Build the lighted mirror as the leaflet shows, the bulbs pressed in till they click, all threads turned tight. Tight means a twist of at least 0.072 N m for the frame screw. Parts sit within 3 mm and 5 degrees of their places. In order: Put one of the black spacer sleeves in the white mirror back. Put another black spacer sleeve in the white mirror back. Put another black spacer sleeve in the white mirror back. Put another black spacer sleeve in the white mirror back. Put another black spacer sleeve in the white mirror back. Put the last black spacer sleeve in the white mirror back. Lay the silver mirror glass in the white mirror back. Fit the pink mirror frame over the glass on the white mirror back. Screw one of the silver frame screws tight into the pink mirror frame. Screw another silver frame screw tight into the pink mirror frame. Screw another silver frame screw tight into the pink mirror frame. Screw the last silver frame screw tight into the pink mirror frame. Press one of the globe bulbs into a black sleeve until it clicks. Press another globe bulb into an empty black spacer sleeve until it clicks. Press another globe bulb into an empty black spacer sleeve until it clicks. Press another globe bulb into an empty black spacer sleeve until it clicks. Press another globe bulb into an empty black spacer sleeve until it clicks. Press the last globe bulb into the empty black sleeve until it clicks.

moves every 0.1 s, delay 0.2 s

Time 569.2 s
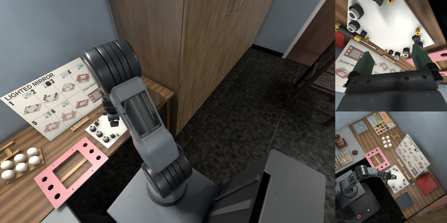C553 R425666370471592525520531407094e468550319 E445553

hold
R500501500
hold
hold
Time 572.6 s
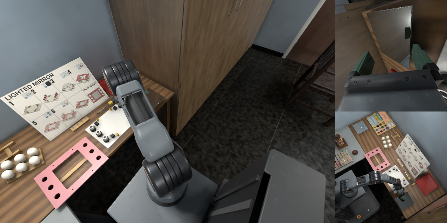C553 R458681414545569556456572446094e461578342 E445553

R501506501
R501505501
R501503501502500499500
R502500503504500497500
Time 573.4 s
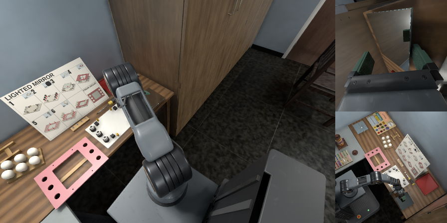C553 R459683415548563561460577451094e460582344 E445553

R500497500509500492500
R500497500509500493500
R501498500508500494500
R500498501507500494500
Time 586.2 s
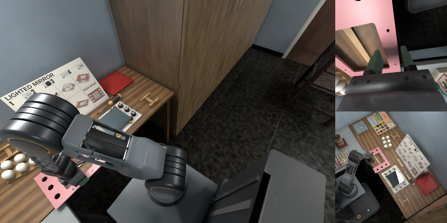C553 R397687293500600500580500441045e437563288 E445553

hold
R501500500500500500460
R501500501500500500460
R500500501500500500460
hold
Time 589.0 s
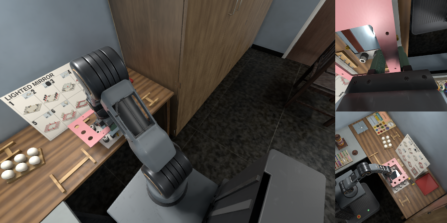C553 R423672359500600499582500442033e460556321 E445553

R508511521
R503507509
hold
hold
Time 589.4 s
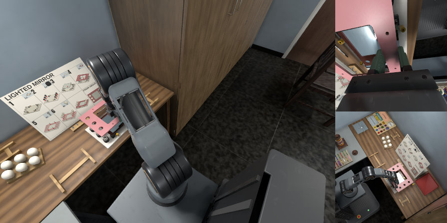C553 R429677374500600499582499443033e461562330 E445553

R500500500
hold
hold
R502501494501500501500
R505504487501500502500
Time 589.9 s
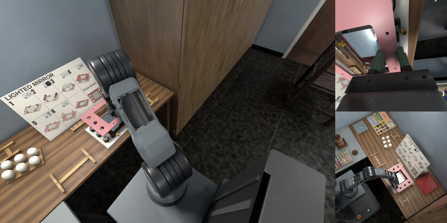C553 R429677374500600500582500443033e461563331 E445553

R507506481502500502500
R508508480
R507510483501500501500
R505509488501500501500
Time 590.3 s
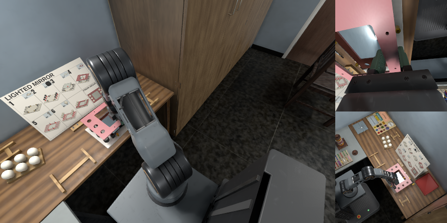C553 R431680369498600502582502443033e462561329 E445553

R503506494
hold
hold
R500499500
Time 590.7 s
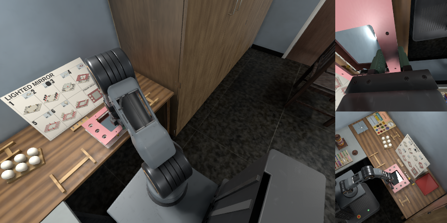C553 R433683365498600502582503443033e461561328 E445553

hold
hold
hold
R499499499
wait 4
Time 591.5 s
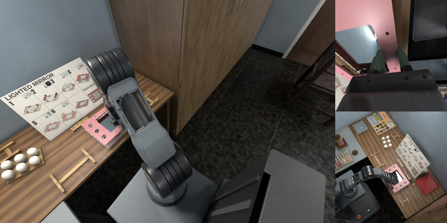C553 R433683364498600502582503443033e461561328 E445553

R501501501501499501500
R501503502
R501503501
R500502500
R500501500500500500500
R500499500500500500500
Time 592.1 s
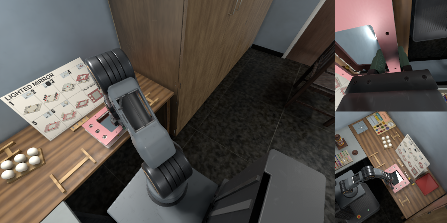C553 R433684365497600503583504444033e461561329 E445553

hold
R500500500
hold
hold
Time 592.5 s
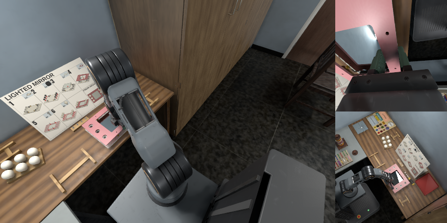C553 R433684365497600503582504444033e461561329 E445553

hold
R500500500500500500500
R500499500499500498500
R500499500499500497500
R499500500499500498500
hold
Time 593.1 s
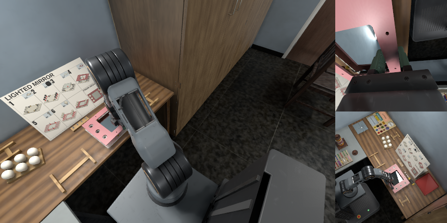C553 R433684365499600502582502443033e461562329 E445553

R500501500
R501500500
R500499500
R499499500500501501500
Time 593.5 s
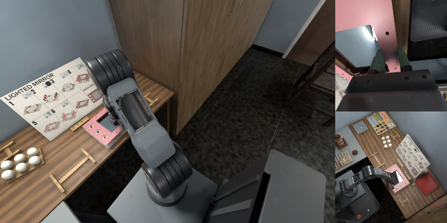C553 R433684364501600501582500443033e460562329 E445553

R499499499
hold
R501500500501500500500
hold
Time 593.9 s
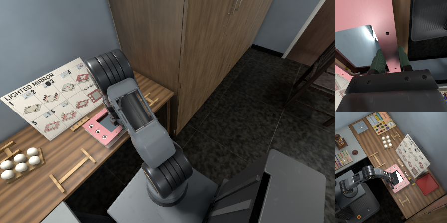C553 R433684364500600501582500443033e460562329 E445553

R501501500
R500502500
R500504500
R500505500
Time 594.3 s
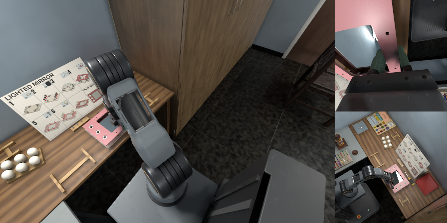C553 R433684364501600501582500443033e460562329 E445553

R500505500
R500505500
hold
hold
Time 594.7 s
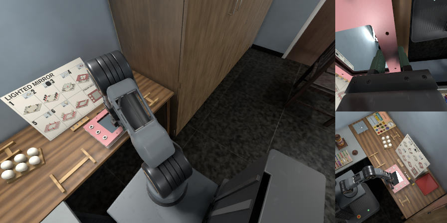C553 R433687364501600501582500443033e459564330 E445553

R500500500500500500500
hold
hold
R500500501500500500511
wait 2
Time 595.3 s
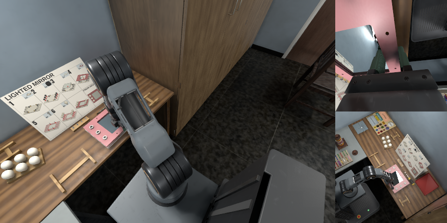C553 R433687364500600500582500443033e459564330 E445553

R500500500
R500498500
R500492500
R500482500
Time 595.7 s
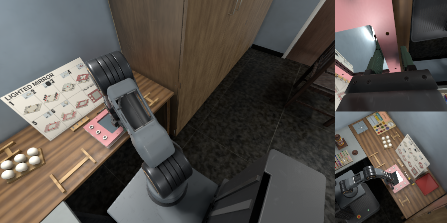C553 R433687365500600500582500443044e459564330 E445553

R500471499
R500461500
R500450500
R500445500
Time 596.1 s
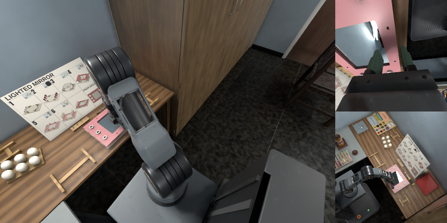C553 R433678364500600501582500443044e462560327 E445553

R500447500
R499454500
R499465501
R500477500
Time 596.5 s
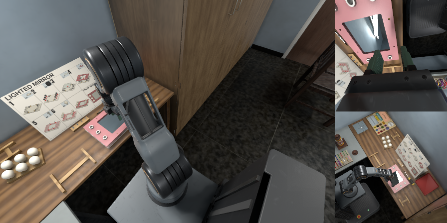C553 R433656365500600501582500443044e470549317 E445553

R500489500
hold
hold
hold
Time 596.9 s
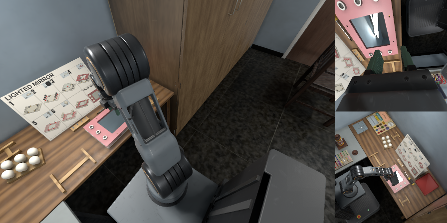C553 R433648364500600501582500443044e474545312 E445553

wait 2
B505500500
B518500500
B535500500
B547500500
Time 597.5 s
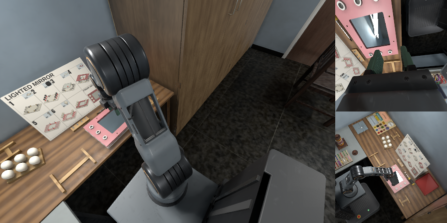C553 R433648365500600501582500443044e473545313 E445553

B549500500
B543500500
B530500500
B514500500
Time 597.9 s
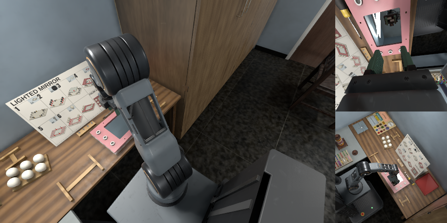C553 R433648364501600501582500443044e474545312 E445553

hold
hold
hold
hold
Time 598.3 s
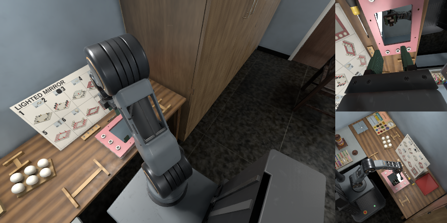C553 R433648364501600500582500443044e473545313 E445553

hold
hold
R500502500
R500508500e500508500
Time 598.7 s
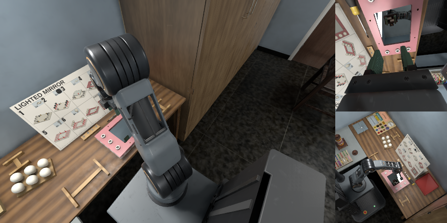C553 R433648364500600501582500443044e473545313 E445553

R500516500e500516500
R500522500e500522500
R500527500e498524502
R500526500e498523502
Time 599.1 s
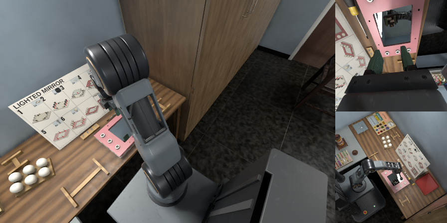C553 R433648364500600501582500443044e473545313 E445553

R500522500e500521500
R500520500e500521499
R500521500e500522500
R500521500e500522500
